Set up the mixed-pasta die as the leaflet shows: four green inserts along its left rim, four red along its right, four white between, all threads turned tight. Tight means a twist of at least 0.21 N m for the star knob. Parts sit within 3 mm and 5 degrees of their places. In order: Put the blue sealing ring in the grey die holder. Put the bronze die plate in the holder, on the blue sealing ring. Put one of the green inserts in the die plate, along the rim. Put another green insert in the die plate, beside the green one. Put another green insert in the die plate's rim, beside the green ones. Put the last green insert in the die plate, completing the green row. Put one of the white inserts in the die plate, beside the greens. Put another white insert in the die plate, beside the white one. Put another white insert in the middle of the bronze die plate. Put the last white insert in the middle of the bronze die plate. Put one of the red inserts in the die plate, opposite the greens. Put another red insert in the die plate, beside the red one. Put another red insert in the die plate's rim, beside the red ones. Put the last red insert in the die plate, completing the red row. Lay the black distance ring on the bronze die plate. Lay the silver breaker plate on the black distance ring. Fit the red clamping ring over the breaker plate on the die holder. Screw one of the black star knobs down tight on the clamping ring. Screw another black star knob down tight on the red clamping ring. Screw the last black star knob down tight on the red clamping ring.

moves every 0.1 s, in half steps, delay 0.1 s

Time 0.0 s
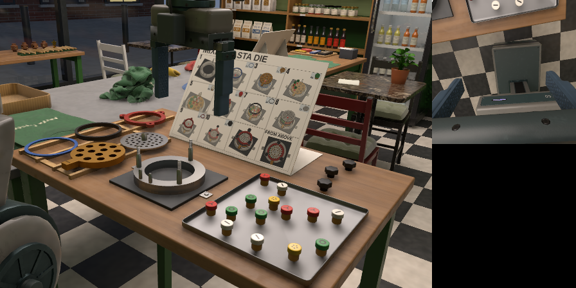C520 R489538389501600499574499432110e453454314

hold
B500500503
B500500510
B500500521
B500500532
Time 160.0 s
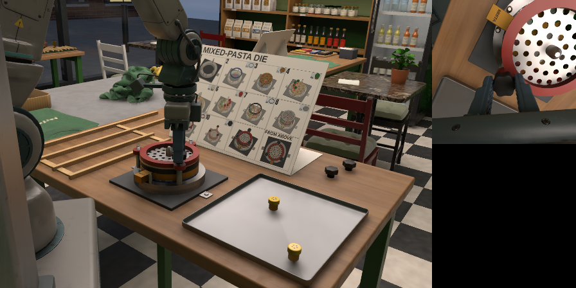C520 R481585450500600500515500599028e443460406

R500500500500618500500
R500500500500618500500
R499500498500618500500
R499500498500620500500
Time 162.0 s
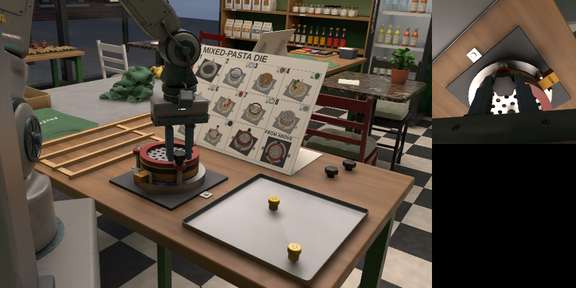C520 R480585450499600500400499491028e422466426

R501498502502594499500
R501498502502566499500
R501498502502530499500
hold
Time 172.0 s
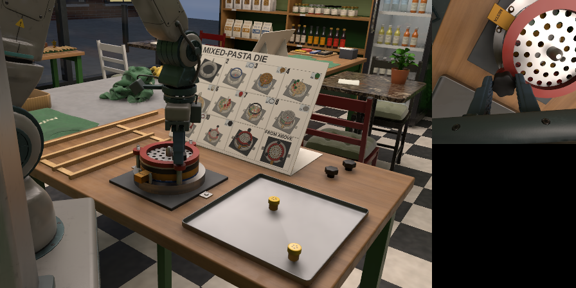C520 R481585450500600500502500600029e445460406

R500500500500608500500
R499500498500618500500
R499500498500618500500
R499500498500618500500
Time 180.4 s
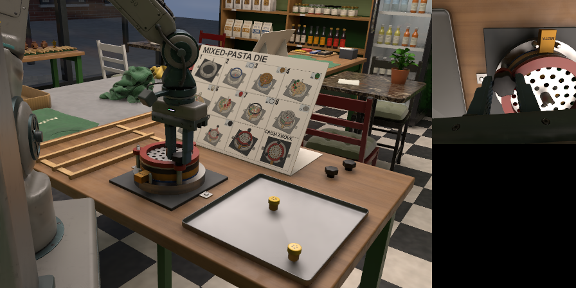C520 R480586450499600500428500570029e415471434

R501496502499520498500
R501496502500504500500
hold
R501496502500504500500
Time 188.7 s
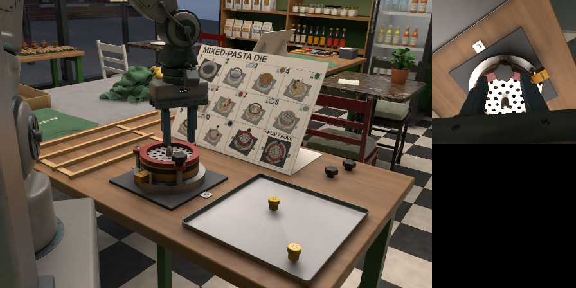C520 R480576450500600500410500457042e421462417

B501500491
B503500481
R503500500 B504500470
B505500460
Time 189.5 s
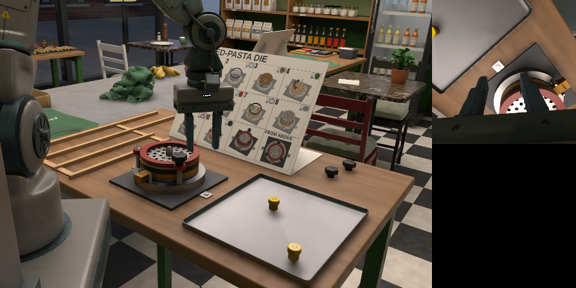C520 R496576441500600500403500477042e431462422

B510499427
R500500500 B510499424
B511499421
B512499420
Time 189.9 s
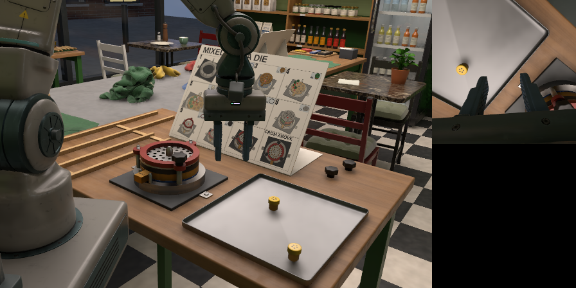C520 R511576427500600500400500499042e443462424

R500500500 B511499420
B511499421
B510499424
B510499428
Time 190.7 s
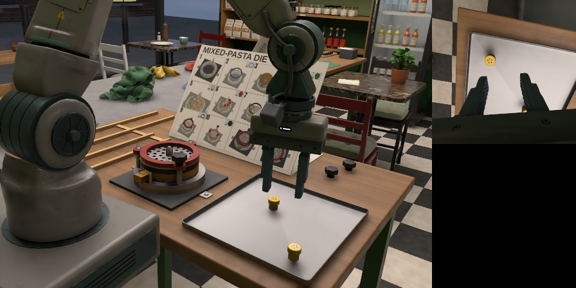C520 R528576395500600500409500541042e465462420

B505499464
B504499473
R500500502 B502499483
R500500502 B501500492
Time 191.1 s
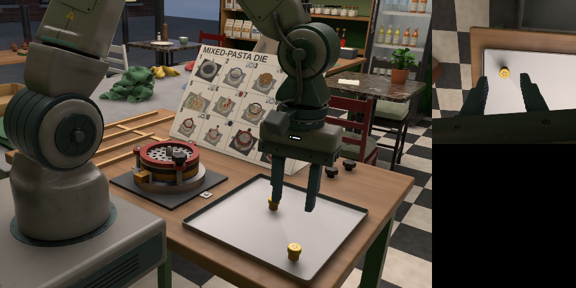C520 R530576388500600500413500549042e469462418

hold
hold
hold
hold
R508504518500488500504
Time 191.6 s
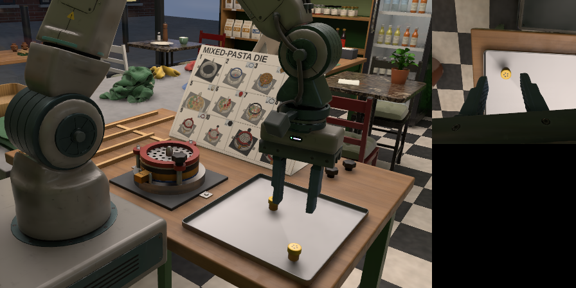C520 R530576388500600500413500549042e469462418

R520508540500474500500
R532512568500458500500
R542516590500444500500
R550520604500434500500
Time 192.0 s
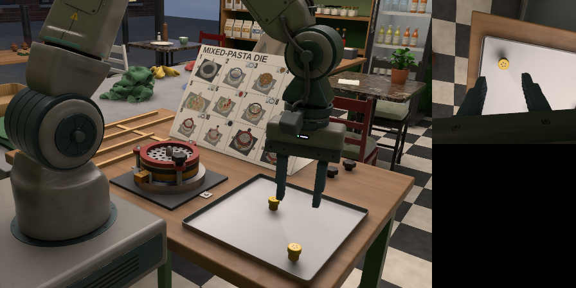C520 R535578399500600500404500527046e472464422

R554522612500430500500
R554524616500428500500
R554522616500426500500
R556522616502426500500
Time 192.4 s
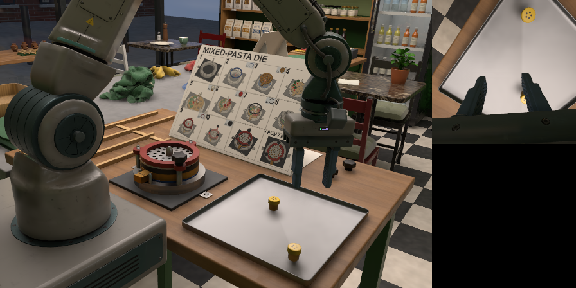C520 R546583423500600499403500474046e479471431

R556522616502428500500
R554522616502428500500
R554522616500426500500
R556522614500426498500
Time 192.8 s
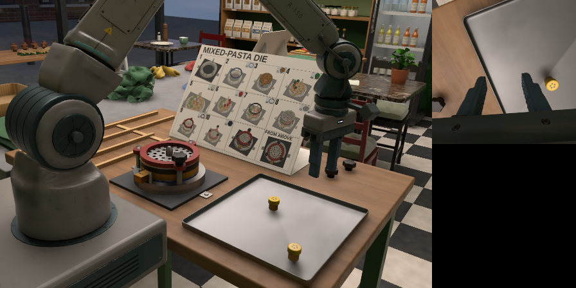C520 R558587448499600500431499427046e489481439

R554522612502428498500
R550520604502434500500
R544518592502442500500
R532520566502458500500
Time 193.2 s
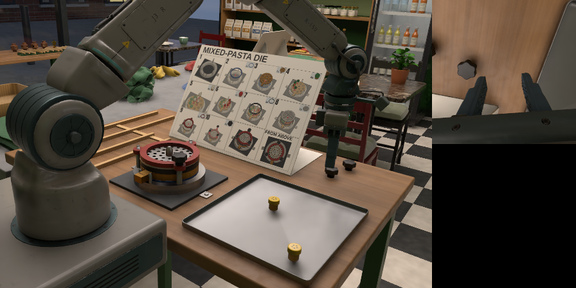C520 R569592471500600500477499403046e498494446

R518520538500476498500
R508514516500490498500
hold
hold
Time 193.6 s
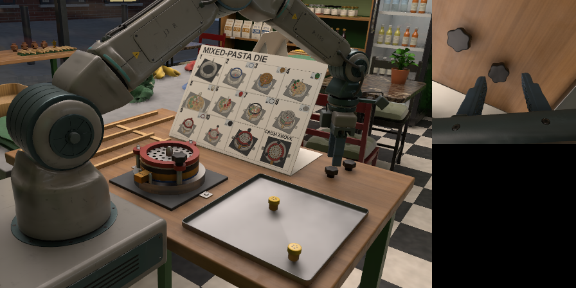C520 R573595479500600499493499400046e501499448

hold
hold
hold
R500518506
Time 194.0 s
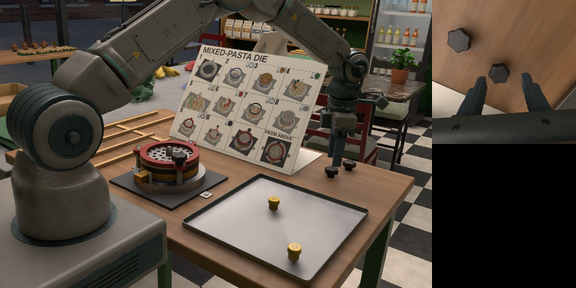C520 R573595479500600500493500400046e501499448

R502536512500498500500
R502544510
R500538504
R500522500
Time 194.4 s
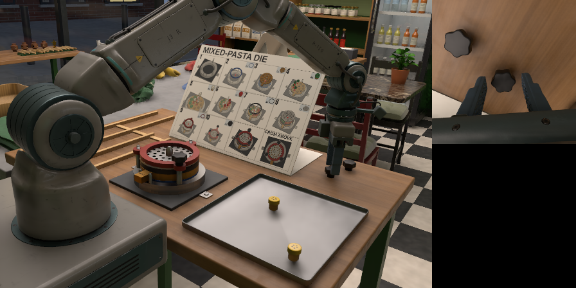C520 R573604481500600500494500400046e503503450

R500508500
hold
R498500500500500500460
R500500500500500500460
R500498500500500500460
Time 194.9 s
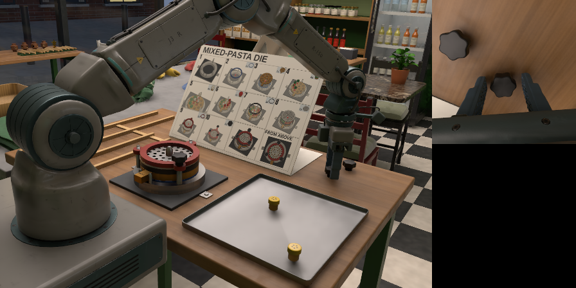C520 R573605481500600500494500400032e503504450

R500500500500500500490
R500500500500500500490
R500500500500500500490
hold
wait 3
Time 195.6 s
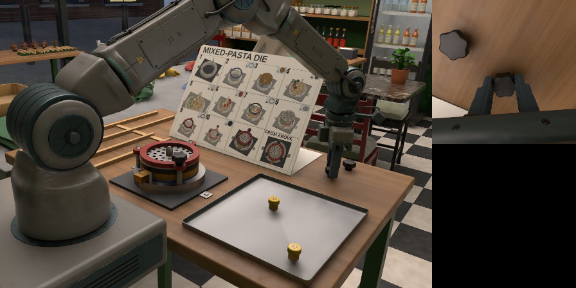C520 R573605481500600500494500400028e503504450

R496478492500490500500
R488458482500476500500
R474454458500450500500
R462464438500422500500
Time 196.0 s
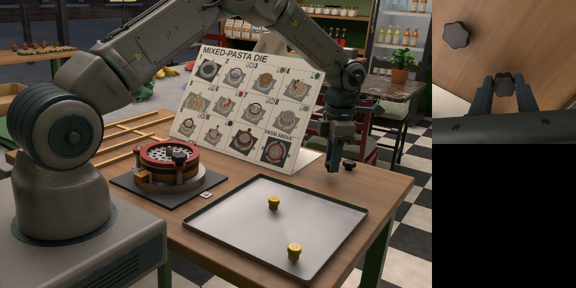C520 R570598476500600500514500401028e501496445

R448468430500400500500
R438470436500390500500
R426472458498384500500
R416472480498384502500
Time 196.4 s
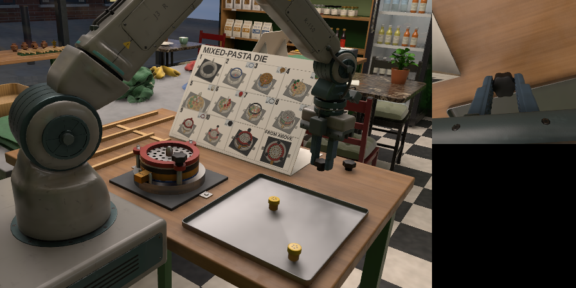C520 R557592463501600500581500441028e495481431

R408472502498384502500
R404472514500384500500
R402472524500384500500
R400472532500384500500
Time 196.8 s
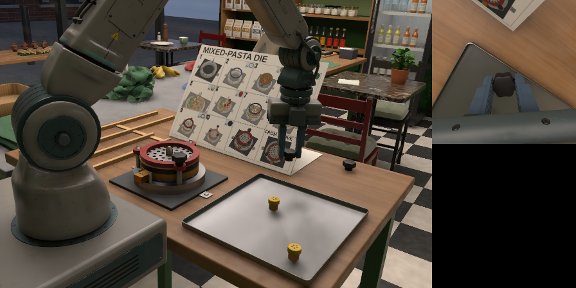C520 R537586465501600500597499525028e485470423

R398472534500384502500e452470484
R396472534500384502500e454472484
R396472534500384500500
R398474532500384500500
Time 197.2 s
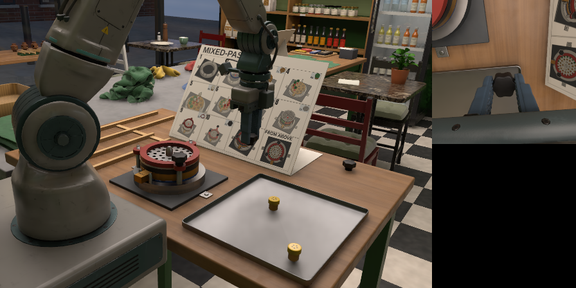C520 R514580473501600500542500591028e475464419

R398478532500384500500
R400482532500386500500
R408486530500394502500
R422492526502410502500
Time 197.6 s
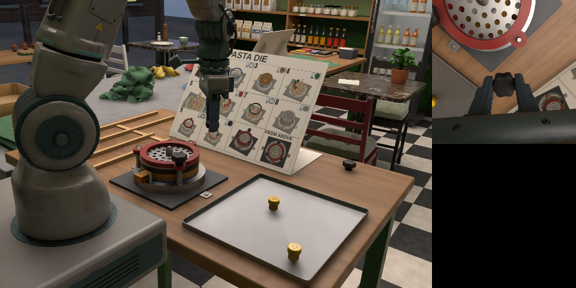C520 R493576479501600499460501592028e468461417

R444500518502436502500
R466506510500460502500
R484506506500482500500
hold
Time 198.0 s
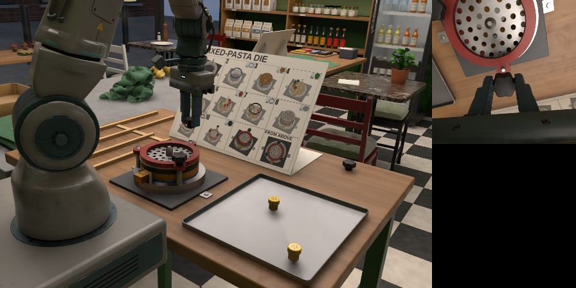C520 R484576482500600500431500573028e468461417

R500500500500500500500
hold
R502502500
R504514498
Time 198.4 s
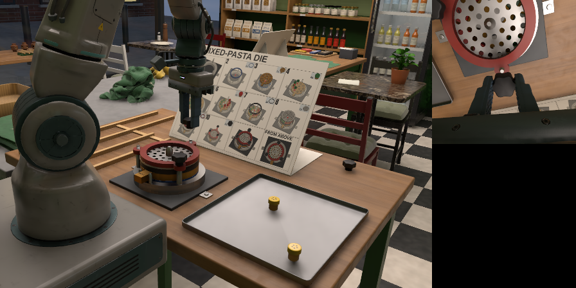C520 R484577482500600500431500573028e468461418

R506528496
R504532496
R500528498
R500522500
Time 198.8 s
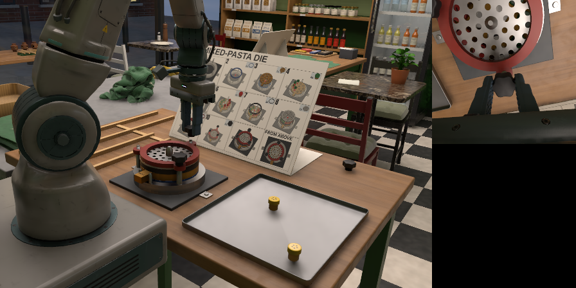C520 R485583481500600500431500573028e471463420

R500516500
R500510500
R502504498
hold
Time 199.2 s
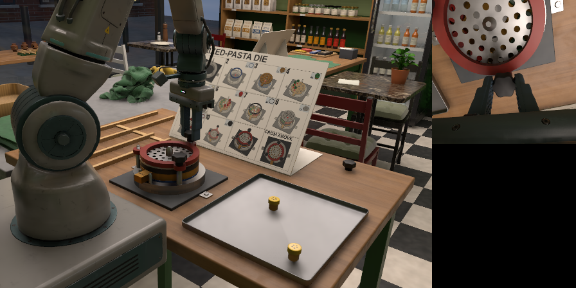C520 R485585482500600500431500573028e472464421

hold
R502504498500550500500
R502504498500600500500
R502504498500618500500
R502504498500620500500
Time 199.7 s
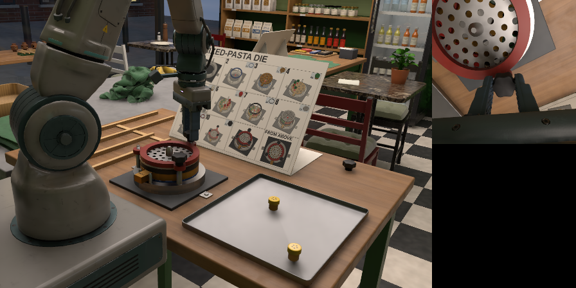C520 R485585482500600500471500596028e469463423

R502504498498620500500
R502504498498620502500
R502504496500622502500
R502504496498622502500
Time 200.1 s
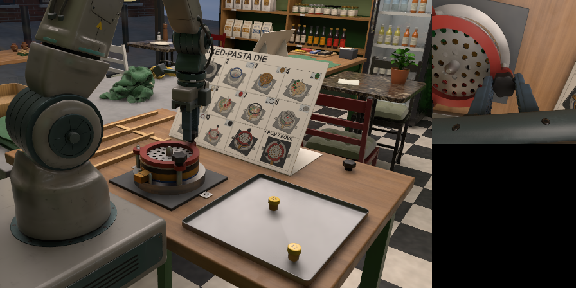C520 R485585482500600500557499582028e464462426

R502504496498620502500
R502504496498620502500
R502504496498622502500
R502504496500622502500
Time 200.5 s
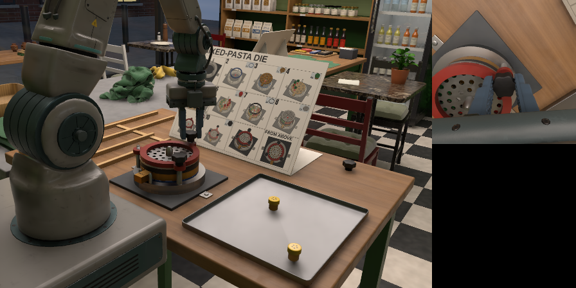C520 R485585482501600500600499507028e459462428

R502504496500622502500
R502504496500620502500
R500504496500620502500
R500504496500622502500
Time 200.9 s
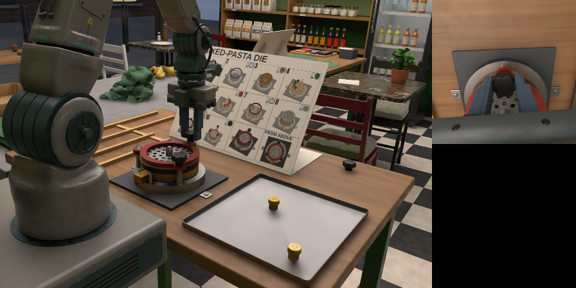C520 R485585482501600500568500427028e455462430

R500504498500622502500
R500504498500620502500
R502502498500620502500
R502502498500620502500
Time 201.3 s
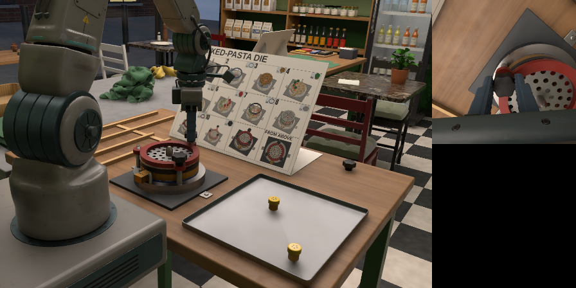C520 R485585482501600500485500401028e451462433

R502500498502622500500
R502498498502622500500
R502496498502620500500
R502494500502618500500
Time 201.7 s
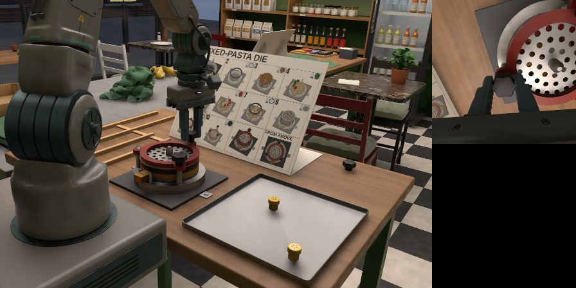C520 R485585481500600500413500450028e447463435

R502494500502602500500
R504494500502578500500
R504494500502544500500
hold
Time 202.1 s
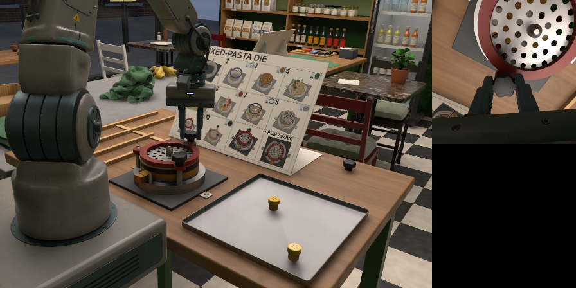C520 R485585481500600499401500515028e443464437

R504492500502504500500
hold
hold
R504494500502500500513
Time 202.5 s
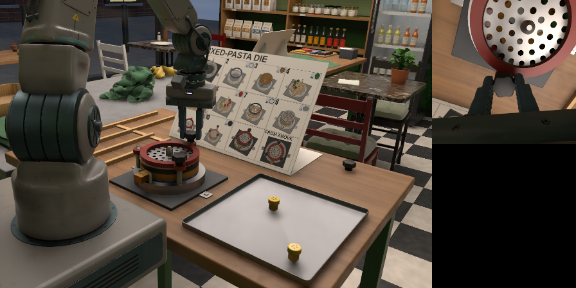C520 R485585481500600499402500518028e443464437

hold
hold
R500498500
R498500500500492500500
